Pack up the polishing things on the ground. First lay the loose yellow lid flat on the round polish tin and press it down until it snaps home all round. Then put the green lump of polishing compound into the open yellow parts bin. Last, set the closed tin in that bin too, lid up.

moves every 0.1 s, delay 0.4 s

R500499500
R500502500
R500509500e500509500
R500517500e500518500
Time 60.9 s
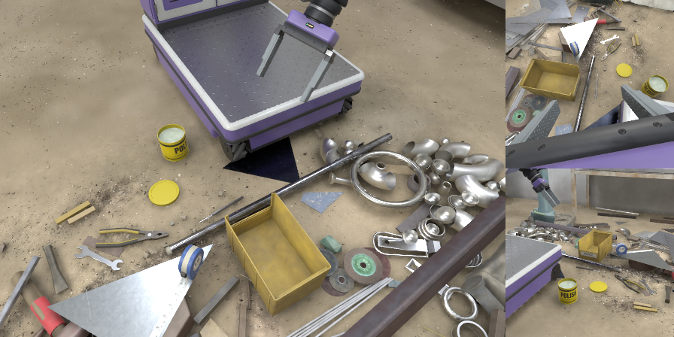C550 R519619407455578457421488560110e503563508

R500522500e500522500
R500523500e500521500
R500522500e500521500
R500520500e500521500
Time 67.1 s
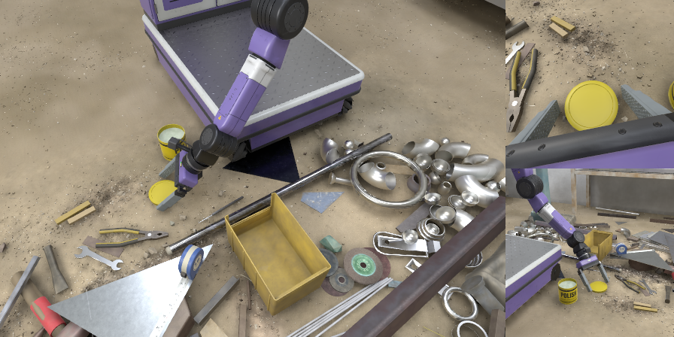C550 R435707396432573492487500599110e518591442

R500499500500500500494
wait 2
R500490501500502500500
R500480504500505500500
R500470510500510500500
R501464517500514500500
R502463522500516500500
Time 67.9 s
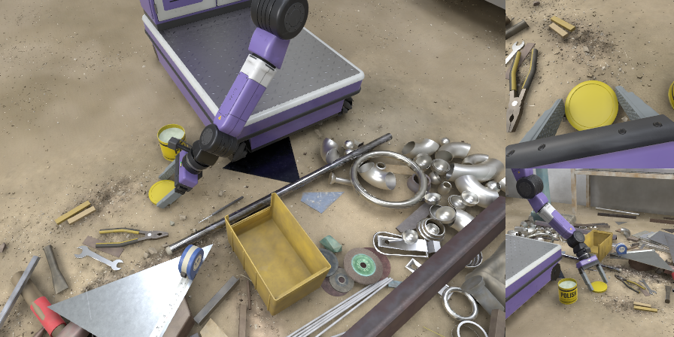C550 R435707396432573492487500599090e518591442

R502465525500517500500
R502466526500518500500
R502467526500519500500
R502471526501519501500
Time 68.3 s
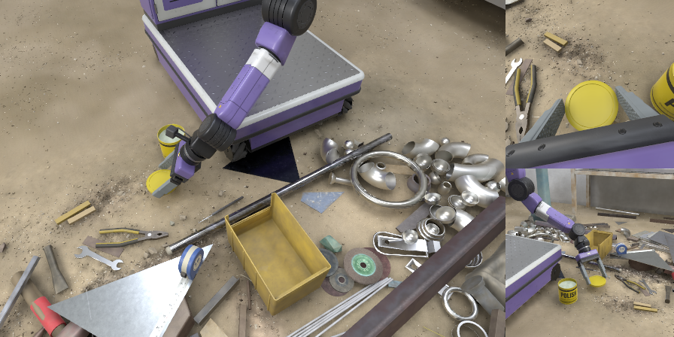C550 R435696400432573501501500600090e525594452

R502476526501518501500
R502489526501517500500
R502502524501516500500
R502510518500512500500
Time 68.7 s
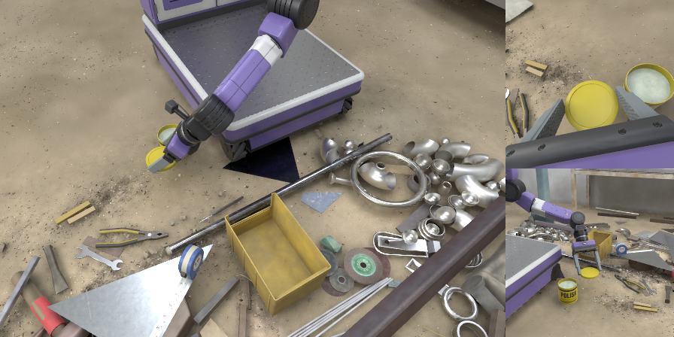C550 R436681411435574518527501596090e528595460

R501513513500507500500
R500508506500503500500
hold
hold
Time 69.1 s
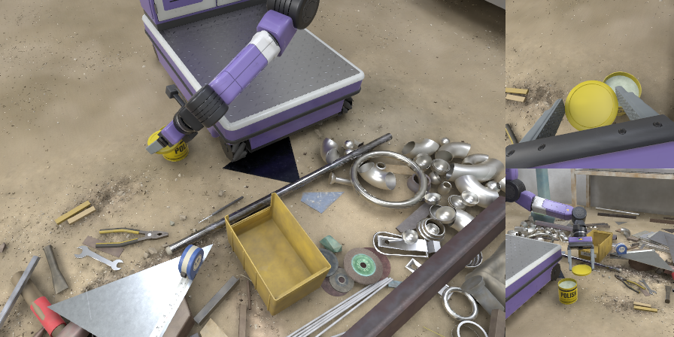C550 R437676422441573534550500586090e527595460

R500500510
R500501520
R500502530
R499503533500500501500
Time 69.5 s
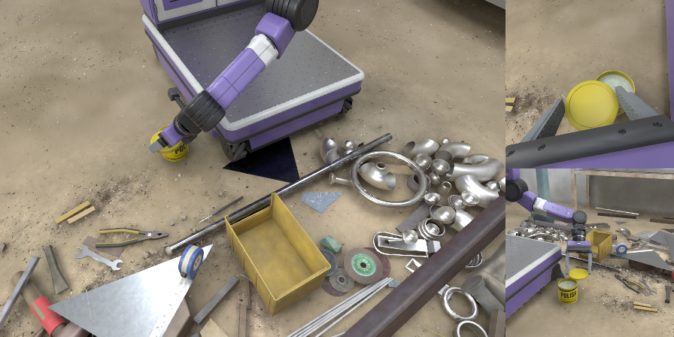C550 R437680425444573538556500583090e527595458

R500506525
R500508513
R500509505
R500508501
